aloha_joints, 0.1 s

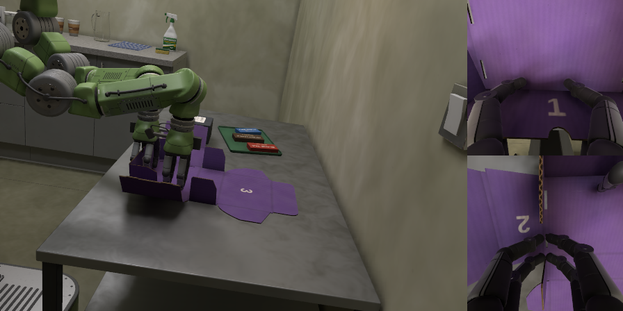R joints -10 15 30 60 130 136 52, 560 -107 45, -2 0 -100, 3 100 0, 2, tips 18 -9 146, 18 9 146, -18 8 146, -18 -8 146. L joints -25 -15 59 58 135 125 -111, 451 30 17, 2 1 -100, -3 -100 -1, 59, tips 18 37 146, 18 -38 147, -18 -38 147, -18 38 147. Torso joints 717. Base. Camera 693 -1093 496, 1 94 -34, 99 5 15
[-0.435, -0.268, 1.027, 1.007, 2.356, 2.184, -1.937, 0.47, 0.018, 0.037, 0.146, 0.018, -0.038, 0.147, -0.018, -0.038, 0.147, -0.018, 0.038, 0.147, -0.182, 0.268, 0.529, 1.045, 2.264, 2.365, 0.899, 0.01, 0.018, -0.009, 0.146, 0.018, 0.009, 0.146, -0.018, 0.008, 0.146, -0.018, -0.008, 0.146, 0.717, 0.000, 0.000, 0.000]

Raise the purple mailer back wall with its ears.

[-0.436, -0.245, 1.008, 0.975, 2.349, 2.183, -1.935, 0.49, 0.019, 0.041, 0.147, 0.018, -0.039, 0.146, -0.018, -0.038, 0.147, -0.018, 0.039, 0.146, -0.166, 0.417, 0.476, 0.926, 2.274, 2.349, 0.894, 0.15, 0.018, -0.020, 0.146, 0.018, 0.019, 0.146, -0.018, 0.019, 0.146, -0.018, -0.020, 0.146, 0.717, 0.000, 0.000, 0.000]
